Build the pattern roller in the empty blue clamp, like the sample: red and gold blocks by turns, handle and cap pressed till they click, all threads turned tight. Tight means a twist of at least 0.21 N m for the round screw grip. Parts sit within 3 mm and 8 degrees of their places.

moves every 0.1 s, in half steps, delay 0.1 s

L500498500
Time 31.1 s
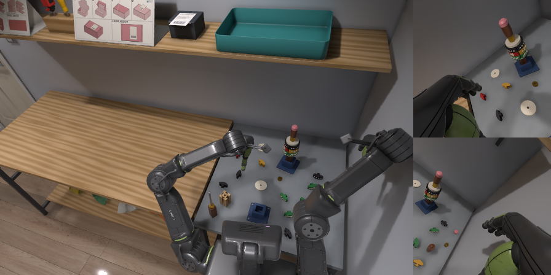C545 R597671384500600500533500594096t515488623i521606624m504606625r487607622l472604602e549680343 L513708427500600500466500406096t515512623i521394624m504394625r487393622l472396602e434689392

R500498500
R500492500e500492500 L500492500e500492500
R502484499e500484500 L502484499e500484500
R502476499e500476500 L502476499e500476500
R502470499e500470500 L502470499e500470500
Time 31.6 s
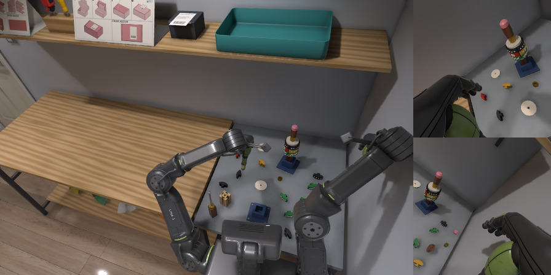C545 R597668384500600500533500595096t515488623i521606624m504606625r487607622l472604602e550677343 L513706427500600500466500406096t515512623i521394624m504394625r487393622l472396602e435686392

R500464500e498464501 L500464500e500464500
R500458500e502460499 L500456500e500460500
R500452500e508458498 L500450500e502458499
R502448499e512456498 L502448499e504456500
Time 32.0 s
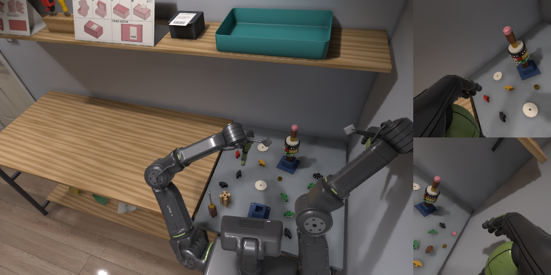C545 R597660384500600500533500595096t515488623i521606624m504606625r487607622l472604602e550668343 L513697427500600500466500406096t515512623i521394624m504394625r487393622l472396602e435678392

R503450501e508456498 L502452499e502456499
R503454501e502456499 L502456499e500456500
R500458500e497458499 L500458500e500458500
R499458498e498460501 L500458500e500460500
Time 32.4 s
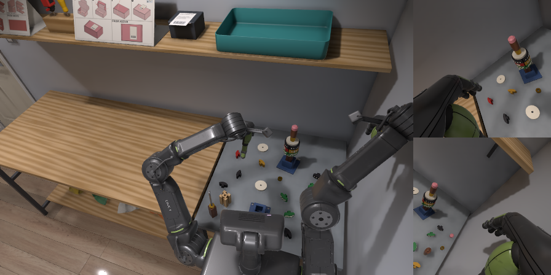C545 R597650384500600500533500594096t515488623i521606624m504606625r487607622l472604602e551659343 L514687427500600500466500406096t515512623i521394624m504394625r487393622l472396602e435668392

R500458500e500460500 L500458500e500460500
R500460500e498460501 L500458500e500460500
R502458499e500460500 L502458499e500460500
R500460500e498460501 L500458500e500460500
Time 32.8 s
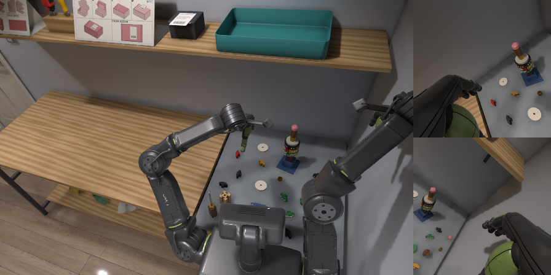C545 R597641384500600500533500595096t515488623i521606624m504606625r487607622l472604602e552650343 L513678427500600500466500406096t515512623i521394624m504394625r487393622l472396602e435659392

R500460500e497460502 L500460500e500460500
R499458498e500458500 L500458500e500458500
R501458497e500458500 L501458497e500458500
R502460499e498458501 L501458497e500460500
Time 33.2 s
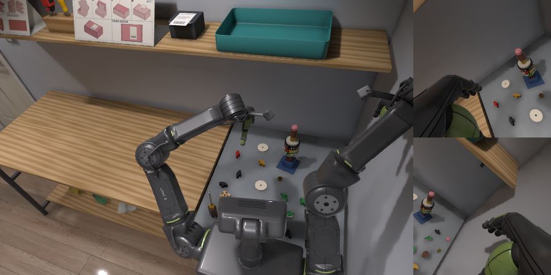C545 R597632384500600500533500595096t515488623i521606624m504606625r487607622l472604602e551641343 L513669427500600500466500406096t515512623i521394624m504394625r487393622l472396602e435650392

R500460500e498460501 L502460499e498460501
R500456500e502458499 L500458500e500460500
R499456498e502458499 L500458500e500458500
R501458497e498460501 L501458497e500458500
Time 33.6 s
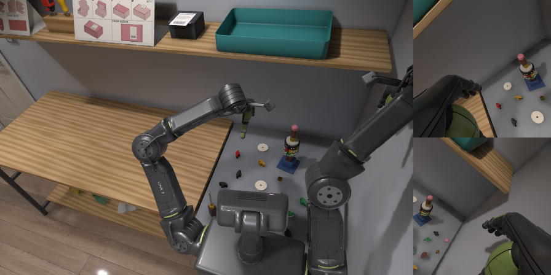C545 R597623384500600500533500595096t515488623i521606624m504606625r487607622l472604602e551632343 L513661427500600500466500406096t515512623i521394624m504394625r487393622l472396602e435641392

R501458497e500458500 L501456497e500458500
R502458499e500458500 L499456498e500458500
R502456499e500458500 L500456500e500458500
R499456498e500458500 L500456500e500458500
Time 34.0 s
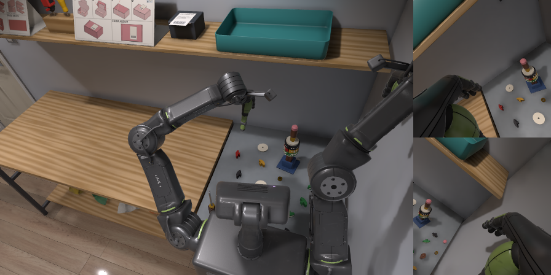C545 R597614384500600500533500595096t515488623i521606624m504606625r487607622l472604602e551623343 L513652427500600500466500406096t515512623i521394624m504394625r487393622l472396602e435632392

R499458498e498460501 L501458497e500460500
R499458498e500460500 L501458497e500460500
R501458497e500460500 L501458497e500460500
R501458497e500458500 L499458498e500460500
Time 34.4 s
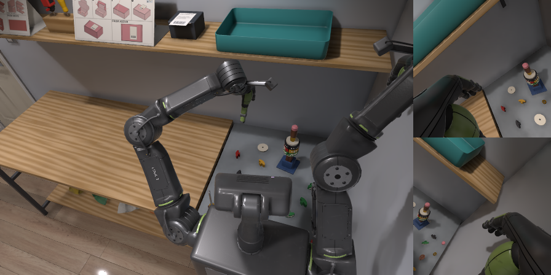C545 R597605384500600500533500595096t515488623i521606624m504606625r487607622l472604602e551614343 L514643427500600500466500406096t515512623i521394624m504394625r487393622l472396602e435623392

R501460497e498460501 L501460497e498460501
R501458497e498460501 L499458498e500460500
R499458498e498458501 L499458498e500458500
R501458497e497458499 L501456497e500458500
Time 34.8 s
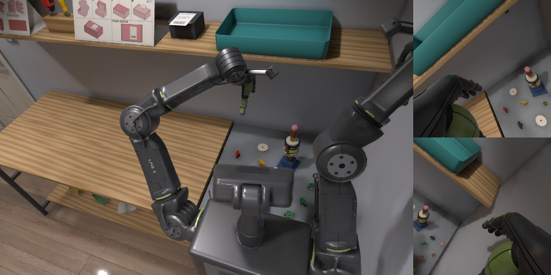C545 R597595384500600500533500595096t515488623i521606624m504606625r487607622l472604602e551605343 L513633427500600500466500406096t515512623i521394624m504394625r487393622l472396602e435615392

R500456496e499458498 L501456497e500458500
R500456496e502458499 L501456497e500458500
R501460497e498460501 L500458496e500460500
R499466498e490462503 L500464496e497462502
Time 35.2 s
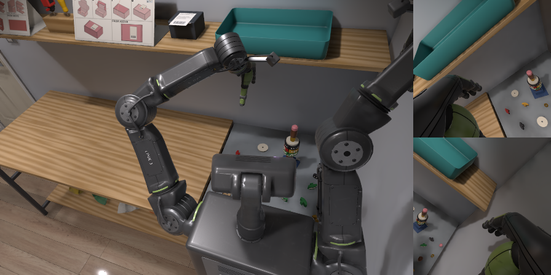C545 R597586384500600500533500595096t515488623i521606624m504606625r487607622l472604602e551596343 L514624427500600500466500406096t515512623i521394624m504394625r487393622l472396602e435606392

R498472497e487466505 L499474498e495466503
R498480497e492476502 L499482498e497476502
R500488496e498488501 L498488497e500488500
R500494496 L500492496
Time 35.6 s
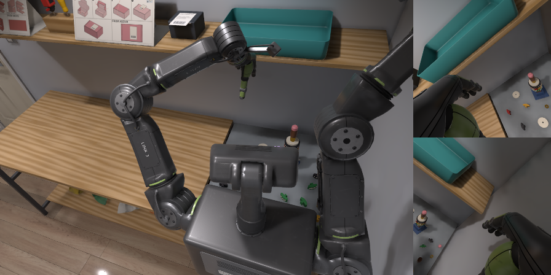C545 R597583385500600500533500595096t515488623i521606624m504606625r487607622l472604602e549591343 L514620427500600500466500406096t515512623i521394624m504394625r487393622l472396602e434600392

hold
hold
hold
hold
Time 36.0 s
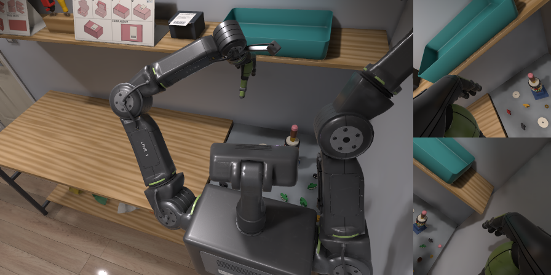C545 R597582384500600500533500595096t515488623i521606624m504606625r487607622l472604602e549591343 L514620427500600500466500406096t515512623i521394624m504394625r487393622l472396602e434600392

B499501499
B497507496
B493518491
B489530486
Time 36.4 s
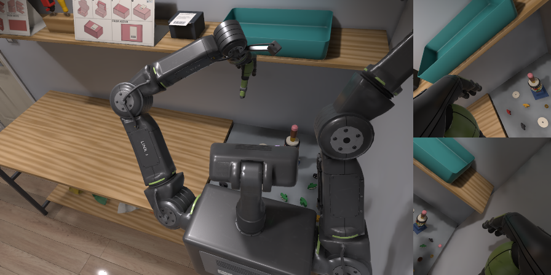C545 R597583383499600500534500594096t515488623i521606624m504606625r487607622l472604602e546591343 L513620427499600500465499406096t515512623i521394624m504394625r487393622l472396602e432600393

R480492498 B485539481
B481547476
B479553473
B479556472
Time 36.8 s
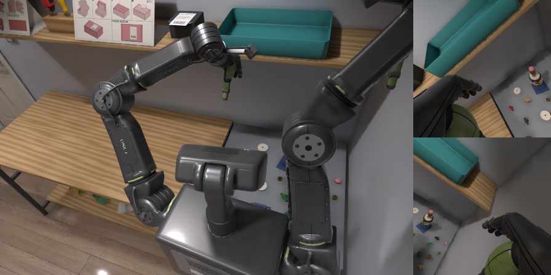C545 R577582376500600500540500592096t515488623i521606624m504606625r487607622l472604602e526591339 L497620425500600500459500409096t515512623i521394624m504394625r487393622l472396602e415600397

B479556472
B479554472
B481550474
B483544478
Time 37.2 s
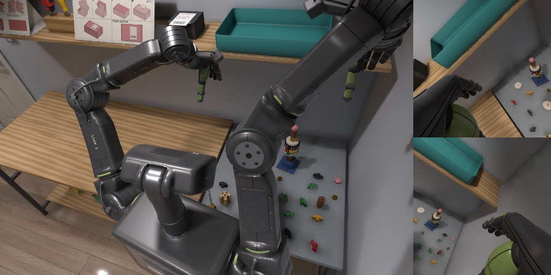C545 R556582370500600500548500588096t515488623i521606624m504606625r487607622l472604602e503591337 L481620426500600500451500413096t515512623i521394624m504394625r487393622l472396602e398600404

B486536482
B490526487
B494515492
hold
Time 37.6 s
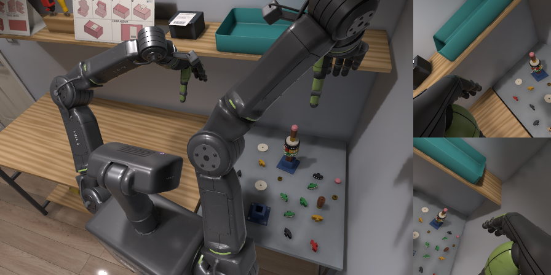C545 R544582367501600500551500586096t515488623i521606624m504606625r487607622l472604602e491591337 L471620426500600500447500415096t515512623i521394624m504394625r487393622l472396602e389600408

hold
hold
hold
hold
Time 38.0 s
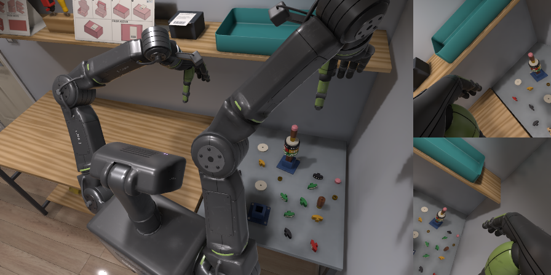C545 R548583367499600500552500586096t515488623i521606624m504606625r487607622l472604602e491591337 L474620426499600500447500415096t515512623i521394624m504394625r487393622l472396602e388600408

hold
hold
hold
hold
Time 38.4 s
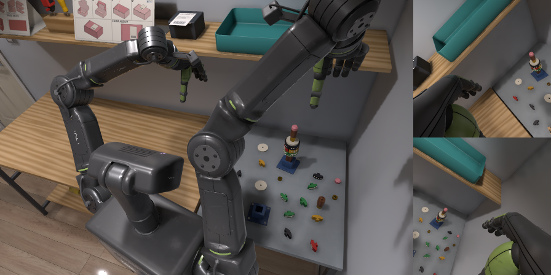C545 R545582367500600500551500586096t515488623i521606624m504606625r487607622l472604602e490591337 L472620426500600500447500415096t515512623i521394624m504394625r487393622l472396602e388600408

hold
R500498496 L502500496499500498500
L505506493494500497500
L512514489487502494500
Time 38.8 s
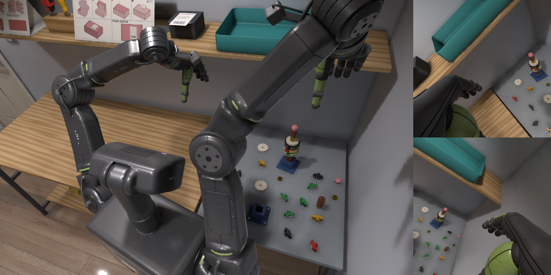C545 R546582367500600500551500586096t515488623i521606624m504606625r487607622l472604602e491591337 L474620425501600498447499415096t515512623i521394624m504394625r487393622l472396602e388601408

L522524483481502490500
L531532478471502486500
L538538469462502482500
L544542461454500480500
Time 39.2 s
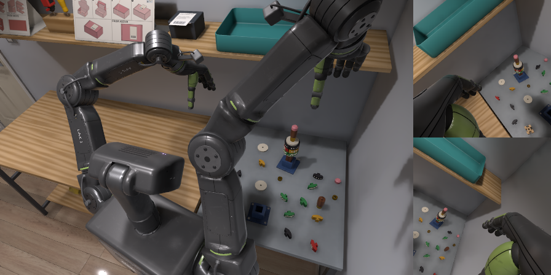C545 R546582367500600500551500586096t515488623i521606624m504606625r487607622l472604602e491591337 L480627420510597477445486417096t515512623i521394624m504394625r487393622l472396602e389605414

L547542453444498479500
L545536446434494478500e504542539
L543530443425490478500
L543520443416484479500
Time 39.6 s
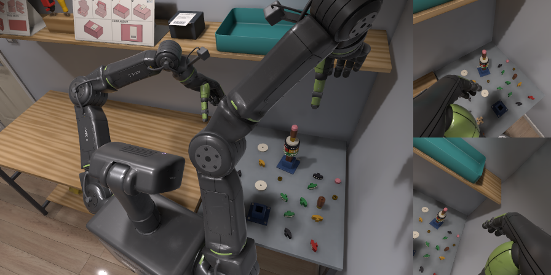C545 R546582367500600500551500586096t515488623i521606624m504606625r487607622l472604602e491591337 L491635408526573437444458428096t515512623i521394624m504394625r487393622l472396602e391614422

L541508447407480482500
L538498458396476488500
L535488473389472495500
L531482494383468500500
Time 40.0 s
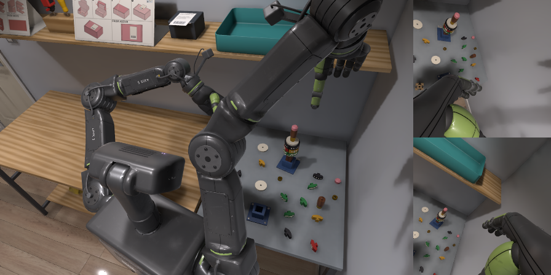C545 R546582367500600500551500586096t515488623i521606624m504606625r487607622l472604602e491591337 L500633398545509411449421466096t515512623i521394624m504394625r487393622l472396602e391629432

L526482517376466509500
L523490544370466514500
L520504567367464521500
L516526585364466527500
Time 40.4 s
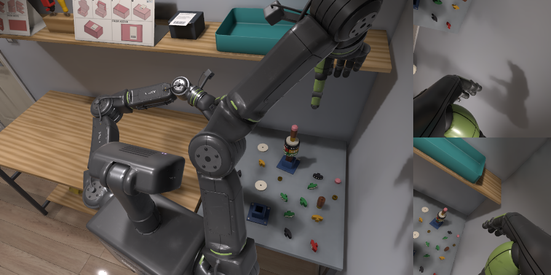C545 R546582367500600500551500586096t515488623i521606624m504606625r487607622l472604602e490591337 L507628409568444453458417537096t515512623i521394624m504394625r487393622l472396602e388647438

L512552597364468532500
L505582601363470535500
L497610596364470536500
L488634583366472540500
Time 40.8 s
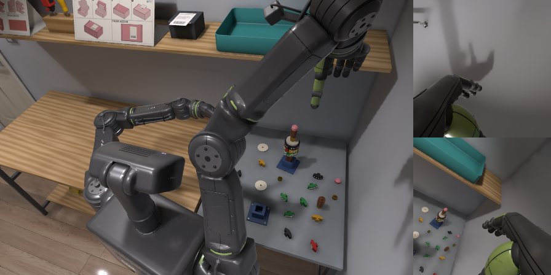C545 R546582367500600500551500586096t515488623i521606624m504606625r487607622l472604602e490591337 L509646433585456530457475587096t515512623i521394624m504394625r487393622l472396602e382666438

L477650564371474539500
L467662542375474539500
L460668518379474539500
L451664496385476540500
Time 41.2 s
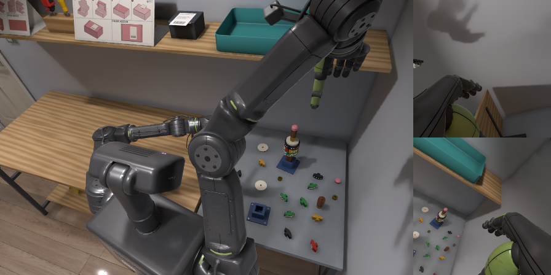C545 R545582367500600500551500586096t515488623i521606624m504606625r487607622l472604602e490591337 L500689444576537554435544562096t515512623i521394624m504394625r487393622l472396602e373682433

L445656476393476538500
L439642459402476538500
L439626445411478537500
L439606438420480537500
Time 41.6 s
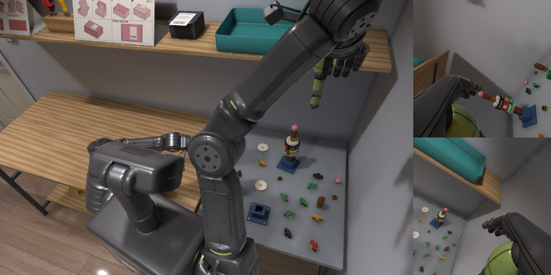C545 R545582367500600500551500586096t515488623i521606624m504606625r487607622l472604602e491591337 L487718436554580525416551518096t515512623i521394624m504394625r487393622l472396602e365690427

L443590436428482535500e472516479
L447572436436484530500e476518479
L453556442448488525500e480514481
L460542449458490524500e485510486
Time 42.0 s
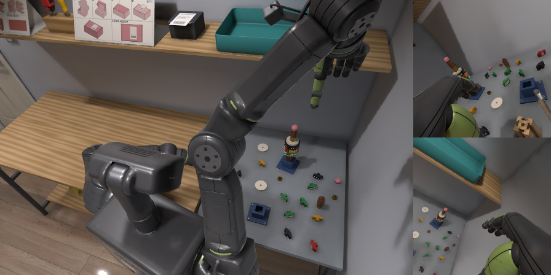C545 R545582367500600500551500586096t515488623i521606624m504606625r487607622l472604602e491591337 L474735421533593487406532486096t515512623i521394624m504394625r487393622l472396602e360693423

L468528456467492519500e489506488
L478518469477494513500e491504492
L487510482486498508500
L495504491
